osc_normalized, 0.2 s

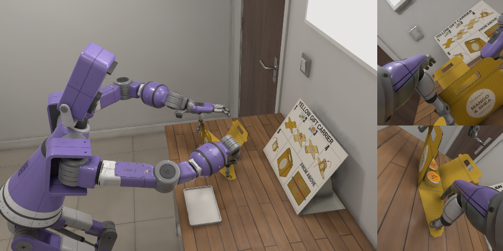R 695 -61 16, 0 0 -100, 50 87 0, 45, tips 15 6 125, 15 90 126, 6 44 73, -10 40 65. L 692 130 132, 43 -10 -90, -88 19 -44, 96, tips 14 34 109, 21 -127 108, 4 -127 111, -13 -121 110. Base. Camera 222 -1256 1065, 20 82 -54, 96 -27 -4

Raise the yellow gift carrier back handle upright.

[0.000, 0.000, 0.000, 0.000, 0.000, 0.000, -0.02, 0.000, 0.000, 0.000, 0.000, 0.000, 0.000, 0.000, 0.000, 0.000, 0.000, 0.000, 0.000, 0.000, 0.000, 0.000, 0.000, 0.000, 0.000, -1.00, 0.008, 0.004, -0.003, 0.000, 0.000, 0.000, 0.000, 0.000, 0.000, 0.005, -0.014, -0.008, 0.000, 0.000, 0.000]
